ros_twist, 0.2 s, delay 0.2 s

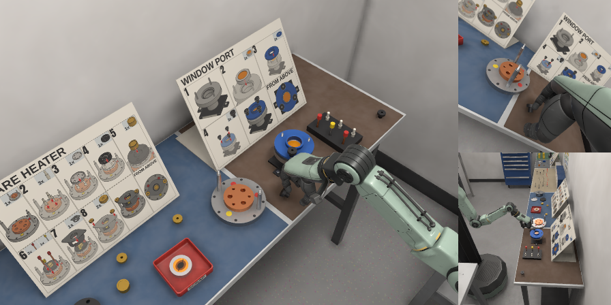R 574 179 930, 0 0 -100, 99 13 0, 21, tips 20 28 148, 20 83 150, 8 53 90, -13 48 79. Camera 90 686 1899, 55 -34 -76, -53 -85 0

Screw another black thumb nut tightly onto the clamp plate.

twist: {linear: {x: 0.024, y: 0.004, z: 0.002}, angular: {x: -0.17, y: 0.01, z: -0.66}}
gripper: {position: 0.022}
thumb: {thumb_x: 0.000, thumb_y: 0.000, thumb_z: 0.000}
index: {index_x: 0.000, index_y: 0.000, index_z: 0.000}
middle: {middle_x: 0.000, middle_y: 0.000, middle_z: 0.000}
ring: {ring_x: 0.000, ring_y: 0.000, ring_z: 0.000}
